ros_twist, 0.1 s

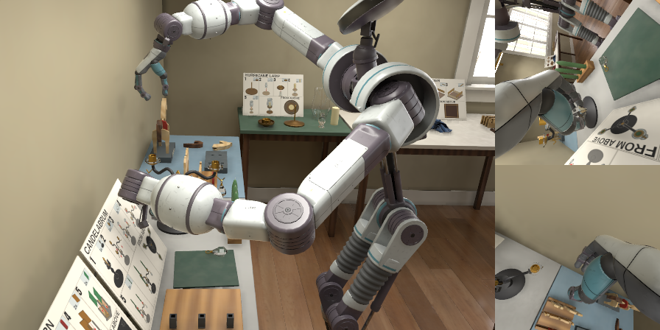R 772 -322 1231, -27 -1 -96, 96 -9 -27, 50, tips 21 23 153, 30 93 154, 6 93 155. L 705 105 936, 26 -63 -74, 92 39 -1, 24, tips 21 -33 153, 34 -78 155, 9 -77 154. Base. Camera 563 1438 1653, -8 -92 -37, -100 7 4

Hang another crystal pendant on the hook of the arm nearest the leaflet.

right_twist: {linear: {x: 0.000, y: 0.000, z: 0.000}, angular: {x: 0.00, y: 0.00, z: 0.00}}
right_gripper: {position: 0.050}
right_thumb: {thumb_x: 0.000, thumb_y: 0.000, thumb_z: 0.000}
right_index: {index_x: 0.000, index_y: 0.000, index_z: 0.000}
right_middle: {middle_x: 0.000, middle_y: 0.000, middle_z: 0.000}
left_twist: {linear: {x: -0.006, y: -0.042, z: -0.036}, angular: {x: 0.00, y: 0.00, z: 0.00}}
left_gripper: {position: 0.010}
left_thumb: {thumb_x: 0.000, thumb_y: 0.000, thumb_z: 0.000}
left_index: {index_x: 0.000, index_y: 0.000, index_z: 0.000}
left_middle: {middle_x: 0.000, middle_y: 0.000, middle_z: 0.000}
cmd_vel: {linear: {x: 0.000, y: 0.000}, angular: {z: 0.00}}
